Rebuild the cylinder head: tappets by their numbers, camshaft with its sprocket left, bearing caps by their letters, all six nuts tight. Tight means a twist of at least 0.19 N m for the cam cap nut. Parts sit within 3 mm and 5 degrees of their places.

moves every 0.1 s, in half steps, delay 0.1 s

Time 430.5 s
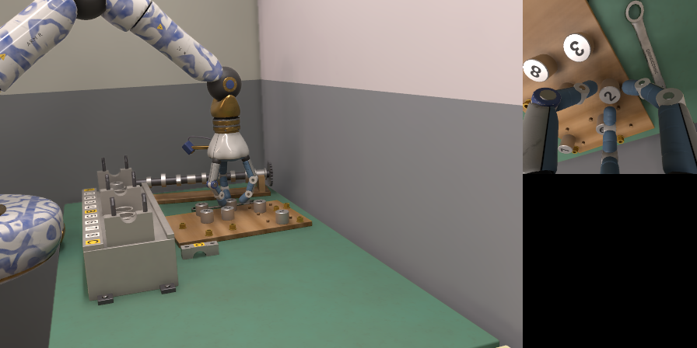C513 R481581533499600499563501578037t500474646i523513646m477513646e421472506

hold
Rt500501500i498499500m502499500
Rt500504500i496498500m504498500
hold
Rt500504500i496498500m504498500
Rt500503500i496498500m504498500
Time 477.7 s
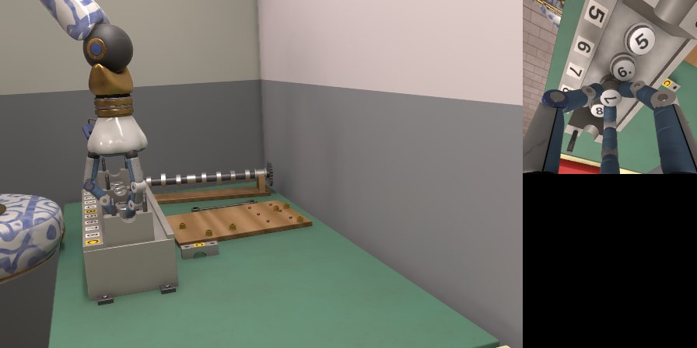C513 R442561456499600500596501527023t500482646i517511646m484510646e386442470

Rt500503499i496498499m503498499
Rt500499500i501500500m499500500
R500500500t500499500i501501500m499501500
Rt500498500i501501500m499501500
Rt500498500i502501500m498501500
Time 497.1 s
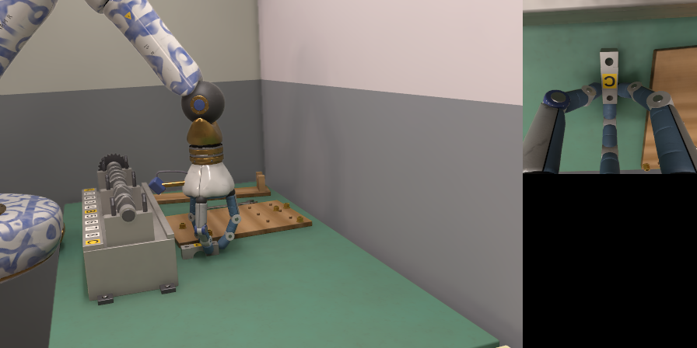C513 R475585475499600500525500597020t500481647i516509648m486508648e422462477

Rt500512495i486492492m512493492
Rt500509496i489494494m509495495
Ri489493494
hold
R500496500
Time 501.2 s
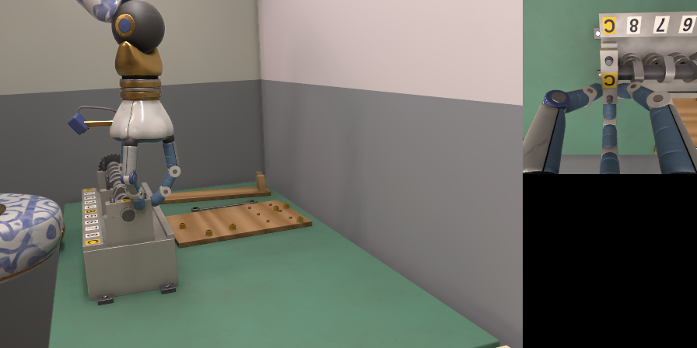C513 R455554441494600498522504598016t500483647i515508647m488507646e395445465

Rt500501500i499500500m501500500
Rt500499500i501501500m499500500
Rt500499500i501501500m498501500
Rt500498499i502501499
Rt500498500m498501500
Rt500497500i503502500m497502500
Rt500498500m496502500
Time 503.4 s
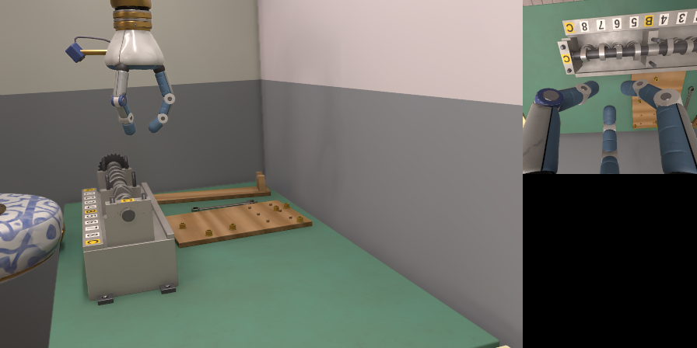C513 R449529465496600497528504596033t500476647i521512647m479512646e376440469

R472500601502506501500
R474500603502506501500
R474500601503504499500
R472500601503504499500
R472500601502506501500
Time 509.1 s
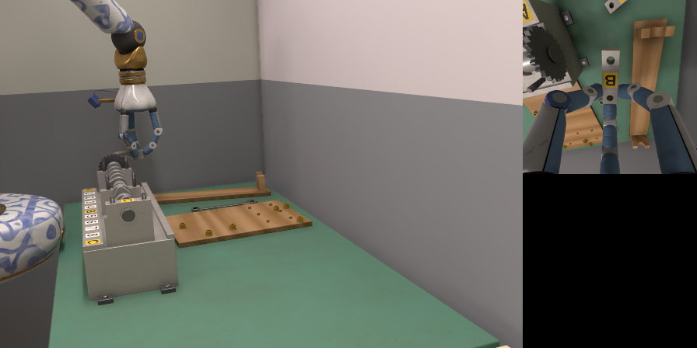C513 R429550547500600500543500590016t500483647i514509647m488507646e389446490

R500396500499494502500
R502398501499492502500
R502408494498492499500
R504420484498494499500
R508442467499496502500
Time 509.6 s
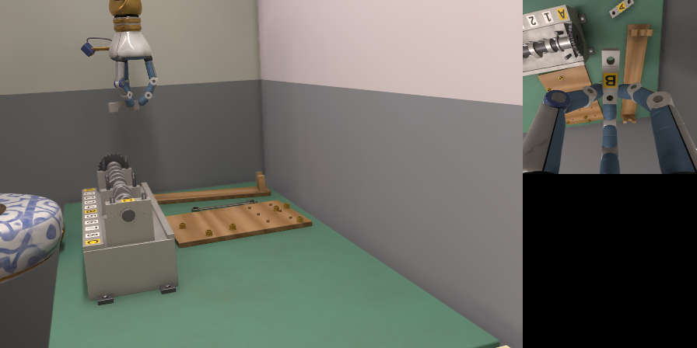C513 R429523546500600500536500593016t500483646i514509647m488507646e381442483

R513462447499496502500
R516480425500494500500
R520496409500492500500m511495495
R523512402498492499500
R520524403498494499500
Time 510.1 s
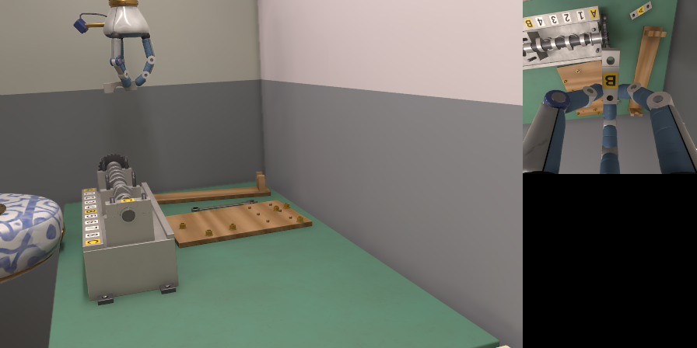C513 R432513530499600501531500595016t500483646i514509647m488507646e372440476

R519538407497494501500
R519548411497494501500
R520552414498492499500
R517554412500492500500
R516556414500494500500
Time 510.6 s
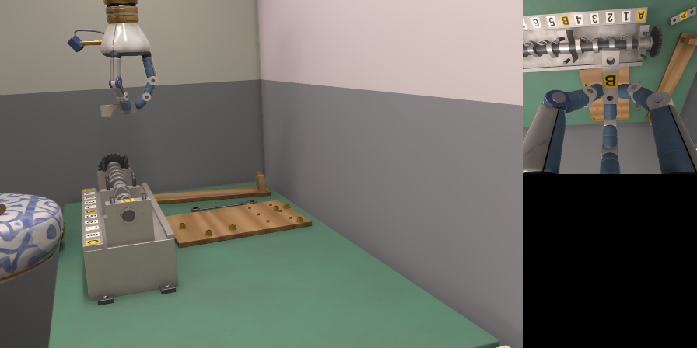C513 R437525504499600500525500597016t500484646i514509647m488507646e367439471

R518556419498494499500
R515556433
R510556448498498499500
R505546470
R503536486
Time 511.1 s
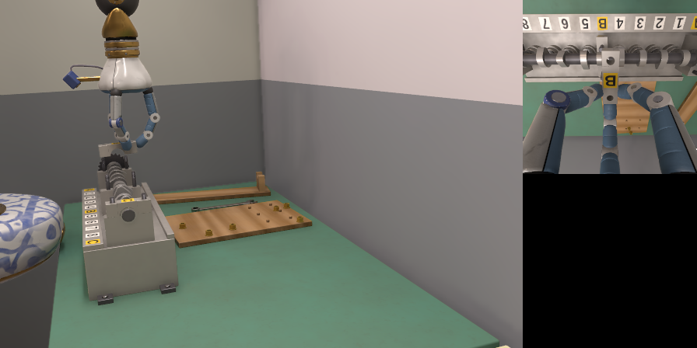C513 R440540484499600501520499598016t500484646i514509647m488507646e371440470

R501518496
hold
hold
hold
R502502501501498504500
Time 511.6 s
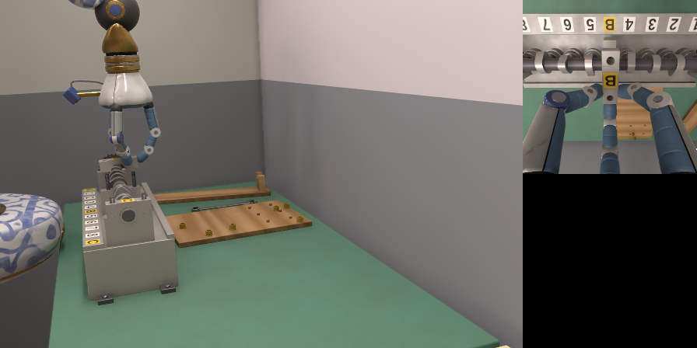C513 R440545482499600500520500598016t500484646i514509647m488507646e373440471

R504506499501498509500
R504506499
R500504500
R498504499
R500508500
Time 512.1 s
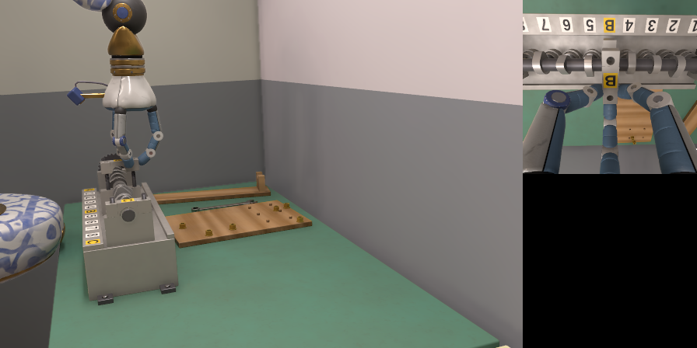C513 R441546483495600501519500598016t500484646i514509647m488507646e376440471

R500518500t499512495m511496495
R500528500
R500530500
R500526500
R500514500
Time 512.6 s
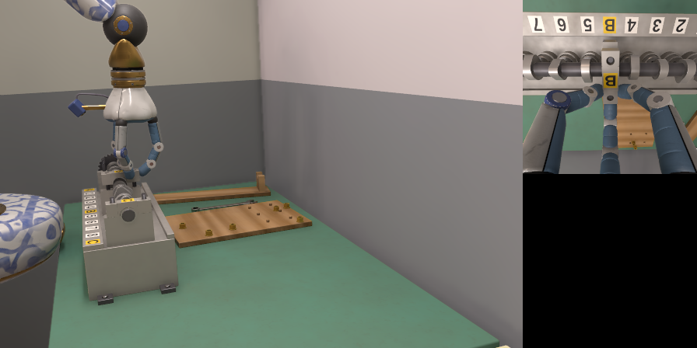C513 R441552482495600501519500598016t500484646i514510647m488508646e380441472

hold
hold
Rt499509496i489492494m508496496
Rt500503499i496497498m503499499
Rt500499500i501500500m499500500
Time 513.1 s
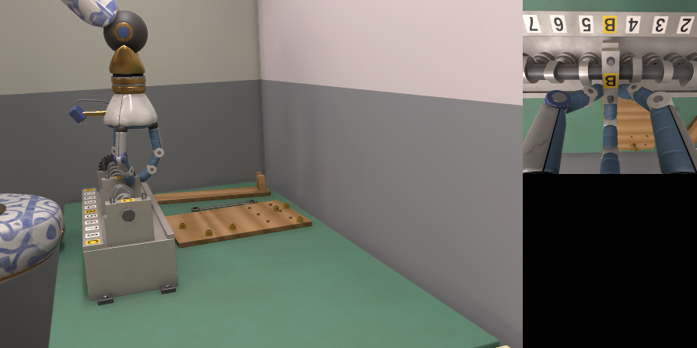C513 R441554482495600501519500598016t500484646i514510647m488508646e381441472

Rt500499500i501500500m499501500
Rt500498500i501501500m498501500
Rt500498500i502501500m498501500
Rt500496500i503502500m497502500
Rm497502500
Ri502500499m497501500
hold
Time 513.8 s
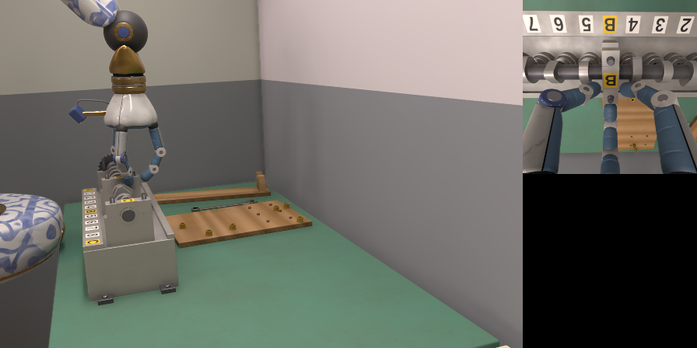C513 R441554482495600501519500598027t500478647i519512647m483511646e381441472

R499498502m498500500
R496484505
R491470512t500498500i502500500m497501500
R481472529500502500500
R470480549500508500500
R457484567500522500500
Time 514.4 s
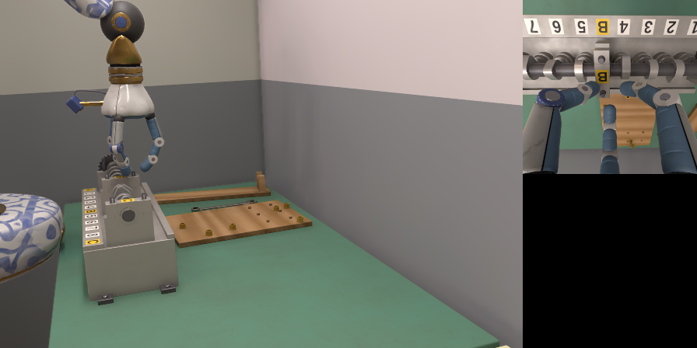C513 R439549486495600501520500598031t500476647i520512647m480511646e376440472

R445486582500532500500
R440486589500538500500
R440486591500540500500
R440488591500542500500
R439490593500542500500
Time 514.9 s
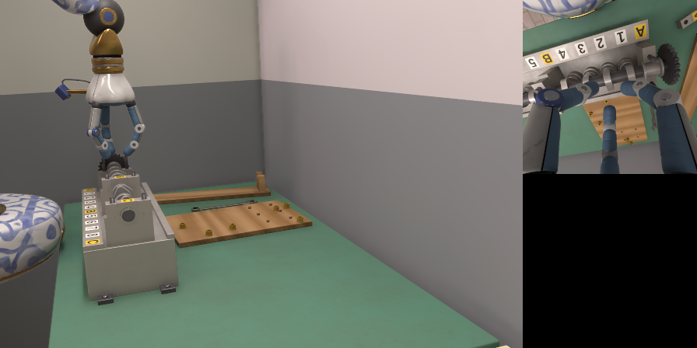C513 R425545508497600500548501588032t500476647i521512647m479512646e368440472

R439492593500542500500
R439496593500542500500
R440500591502540501500
R444502586502538501500
R454506569502532501500
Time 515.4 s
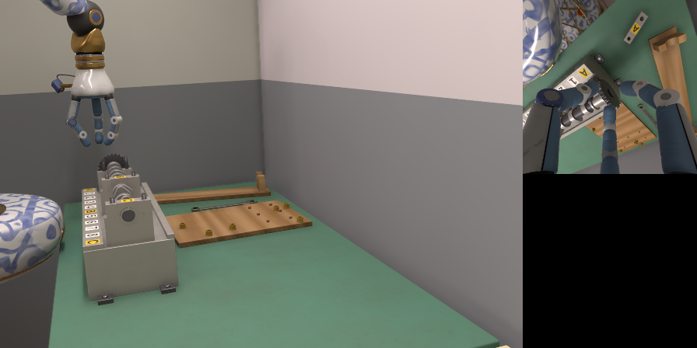C513 R409544533499600499578502563032t500476647i521512647m479512646e370440477

R467516552502526501500
R481536529502524501500
R493558514502524501500
R498580506501530498500
R499596502501536498500
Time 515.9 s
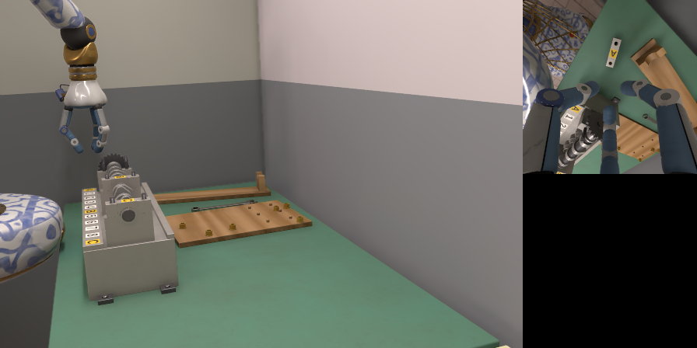C513 R402552545499600499592501540032t500476647i521512647m479512646e377442485

R500600500501532498500
R501592498501524498500
R501572498502514501500
R501550498502506501500
R501526498
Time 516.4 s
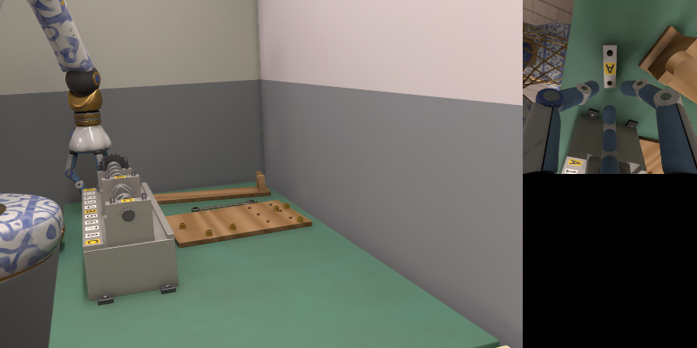C513 R402576546499600499599501516032t500476647i521512647m479512646e389449499

hold
hold
R500498500
R500500500
R500510500
R500520500500498500500
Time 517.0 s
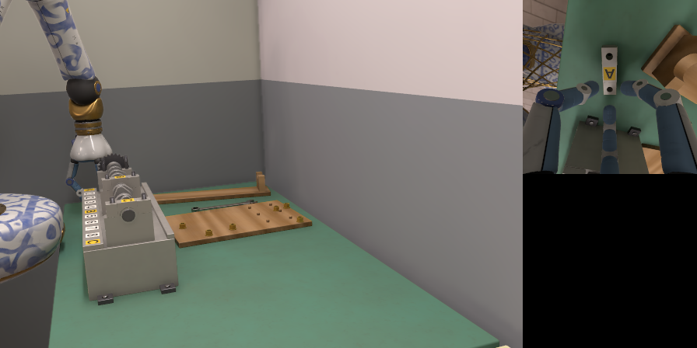C513 R402580545500600499599500515032t500476647i521512647m479512646e390450502

R499524502
R500520500t500504500i497499500m502499500
R500510500t500506500i496498500m504498500
R500504500t500506500i496498500
Rt500506500i496497500m504498500
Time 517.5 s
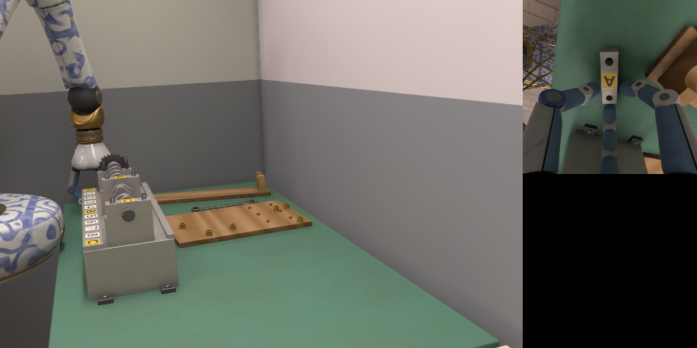C513 R402585546500600499599500516028t500479647i519511647m481511646e392452505

Rt500501500i496497500m504498500
Ri500499500
Ri500500499m504498500
Rm504498500
Rt500504498i495497498m502499499
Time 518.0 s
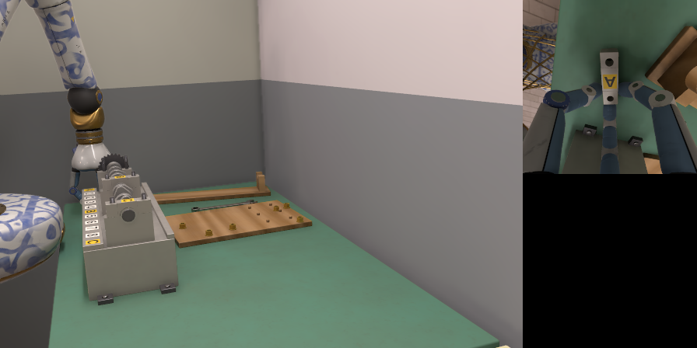C513 R402585546500600499599500516021t500481647i517510647m485508647e392453506

Rt500508497i491495496m506496496
Rt500509496i488493495m509495495
hold
R500496500
R500482500
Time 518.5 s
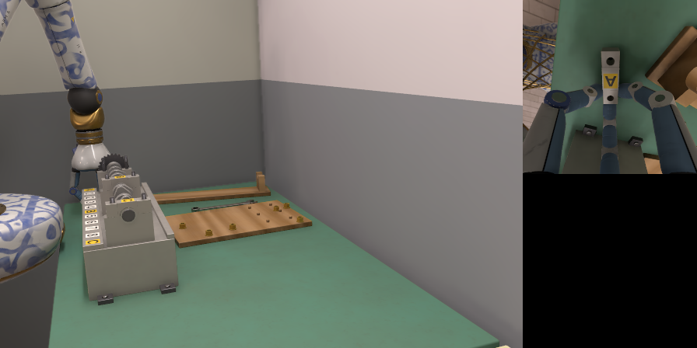C513 R402585546500600499599500516017t500484646i515509646m487507646e392453506

R501464498500496500500m508496496
R503442497500480500500
R506424494500464500500
R512412491500450500500t500508496i489492494m509495495
R518406485500440500500t500510496i487491493m510495494
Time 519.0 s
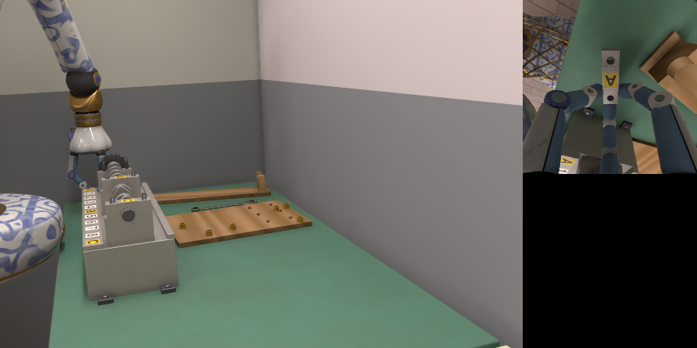C513 R403573545500600500595500530017t500484646i515509647m487507646e388447496

R528410476500436500500t500511495i486491492m512494493
R536414470497436501500m511494494
R547422464497436501500i486491492
R556432456500436500500
R560446451500440500500
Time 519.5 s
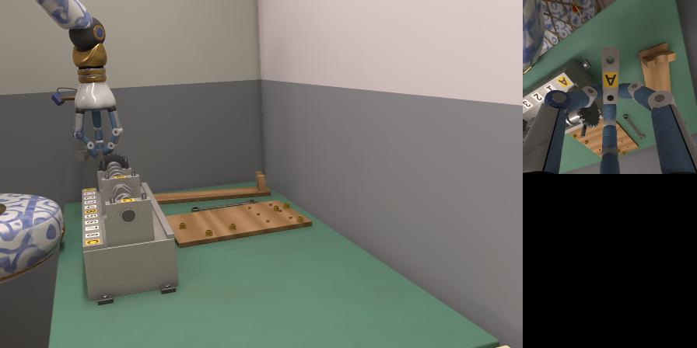C513 R411549538500600500562500579016t500484646i515509646m488507645e376441480

R558462451498444499500
R554486456498458499500
R545506463498474499500
R530520477498486499500m510495495
R515526488
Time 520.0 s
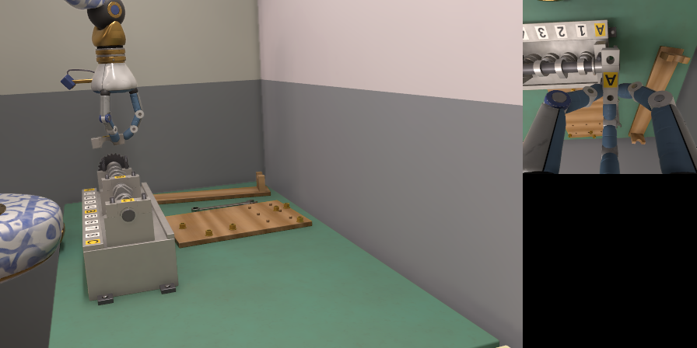C513 R425542525499600500522500597016t500484646i515509646m488507645e374440476

R506516496
R501506498500500500500
hold
hold
R503502499499500508500
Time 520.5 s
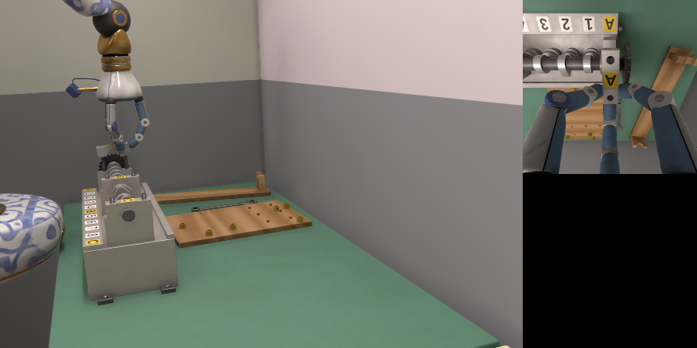C513 R427545524499600500520500598016t500484646i515509646m488507645e376441477

R504506499499500515500
R506506500498500510500i486490491m510496495
R502504501
R498506499
R498508499
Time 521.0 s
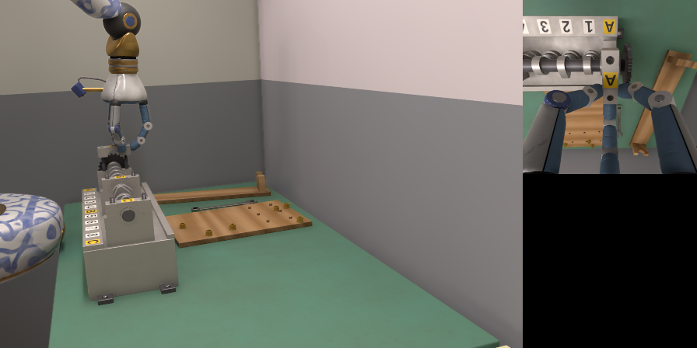C513 R427547524493600499520502598016t500484646i515509646m488507645e381441478

R500512500
R500516500
R500512500
hold
hold
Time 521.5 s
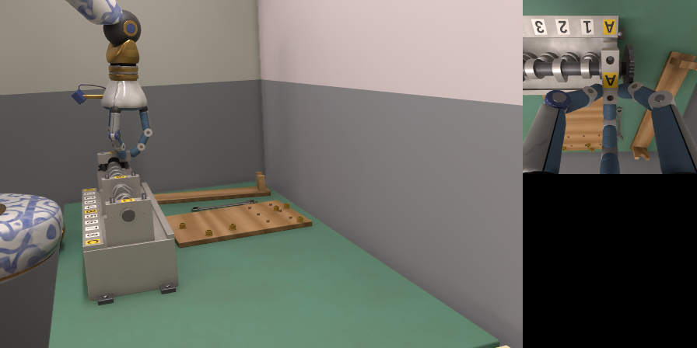C513 R427550524493600499520502598016t500484646i515509646m488507645e383442479

Rt500508496i489492494m507497497
Rt500503499i496497498m503499499
Rt500499500i501500500m499500500
Rt500499500i501501500m499501500
Rt500498500i501501500m498501500
Rt500498500i501501500
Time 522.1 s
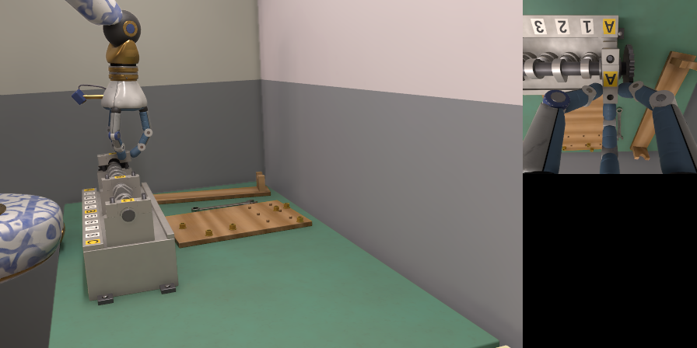C513 R427550524493600499520502598020t500482647i517510647m487507646e383442479

Rt500497500i502501500m497502500
Ri502500500m496502501
hold
Ri501500500
R500498500m499501500
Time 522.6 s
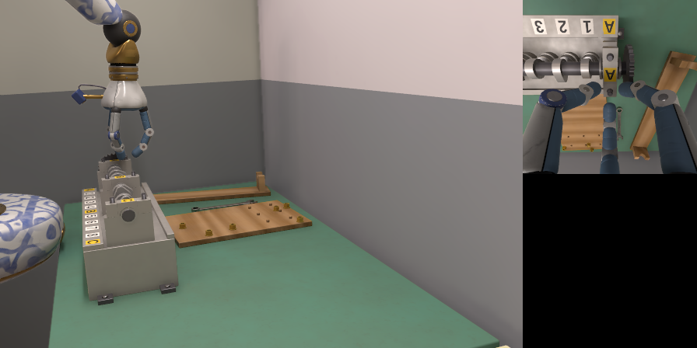C513 R427550524493600499520502598026t500479647i518511646m482510646e382442479

R500492500501500496500
R500484500500500494500
R498478499501500492500t500499500m499501500
R498480499501500492500
R498486499
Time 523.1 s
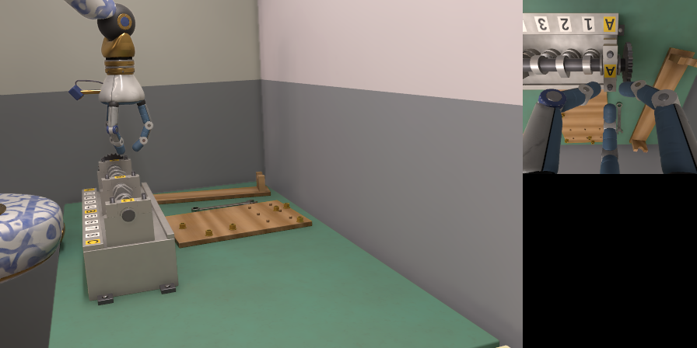C513 R427546524498600500520501598028t500478647i519511647m481511646e379441478

R500496500501500498500
hold
hold
R500496500
R500492500
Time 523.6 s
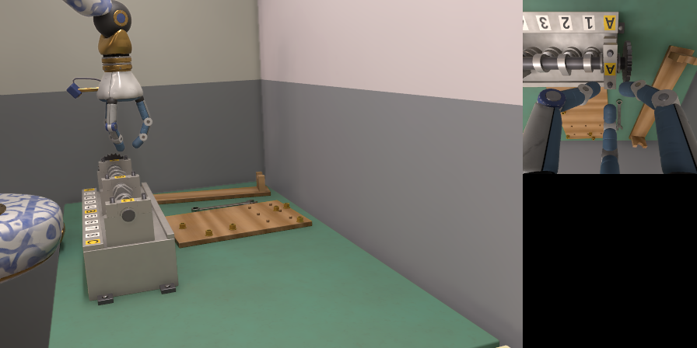C513 R427545524499600500520500598028t500478647i519511647m481511646e376441477

hold
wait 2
Rt500497501i503502501m497501501
Rt500483505i515509505m485509505
Rt500465505i534519505m467519505
Rt500449499i544525500m456525500
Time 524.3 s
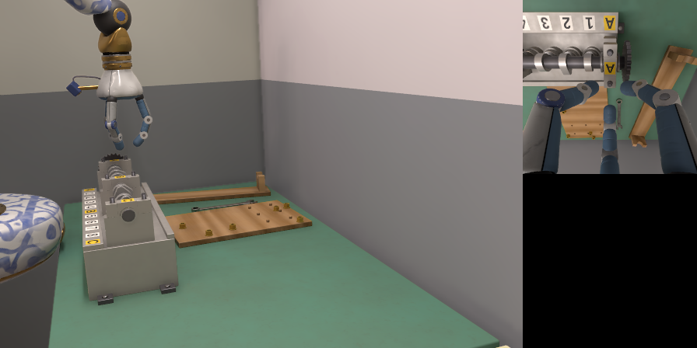C513 R427544524499600500520500598039t500472649i523514648m477513648e376440477

Rt500461496i537521495m463521495
Rt500474494i522513494m478513494
hold
hold
hold
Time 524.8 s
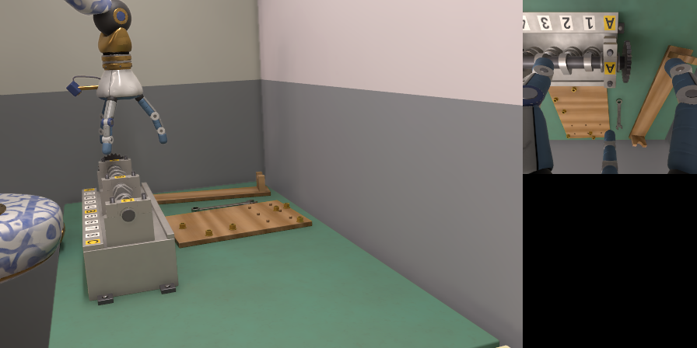C513 R427544524499600500520500598142t500418647i570540647m430540647e376440477

Rt500501500
R508502495500504500500t500508500i495497500m505497500
R519508488500510500500t500513500i490494500m510494500
R532516482500524500500t500512500i490494500m510494500
R537522479500546500500t500509500i491495500m510494500
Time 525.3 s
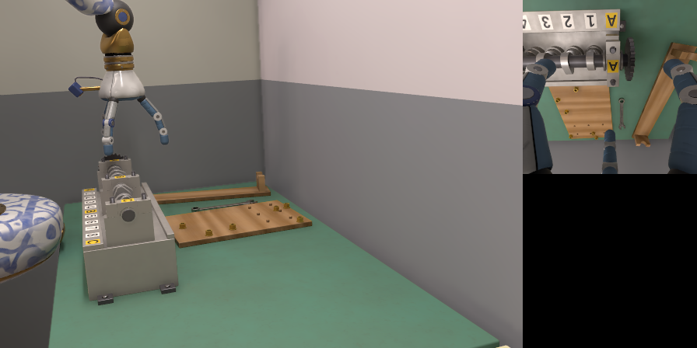C513 R429545522499600500524500597135t500425647i565538647m435538647e377441477

R538524477500560500500t500506500i491495500m510494500
R538522477498564499500t500505500i490494500m510494500
R538522477498564499500t500505500i491495500m510494500
R538524477500564500500t500507500i491494500m510494500
R537524479501564498500t500508500i490494500m510494500
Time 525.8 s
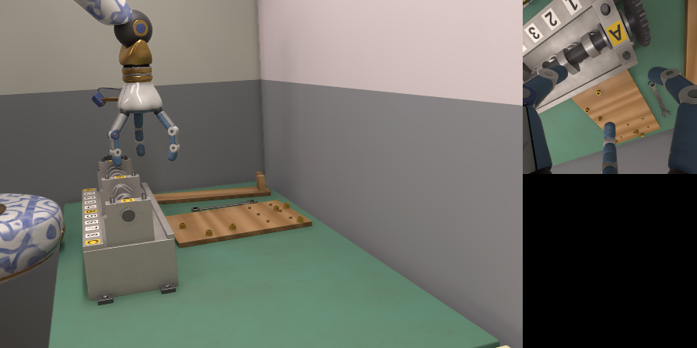C513 R439552516499600499570501572103t500436647i550529647m450528647e386442478

R535524479501566498500t500509500i490494500m510494498
R535524479500566500500t500508500i490494495m510494493
R538524477500564500500t500508500i490494491m510494489
R535526479499564497500t500508500i489494487m511494488
R532530482499566497500t500511495i490495490m510495492
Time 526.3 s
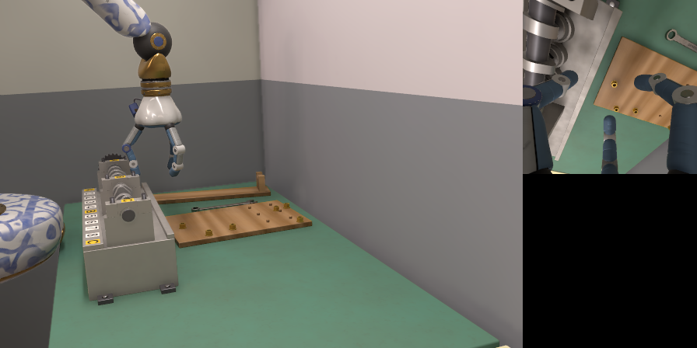C513 R449558510498600500598502518070t500449647i535520642m467519640e394445480

R527534484500566500500t500512491i491495495m510495497
R524538485500564500500t500512488i491495498m509495499
R519542490501564498500t500512491i490494500m505497500
R511544493499564497500t500509495i495497500m505497500
R506548496498562499500t500507498i496498500
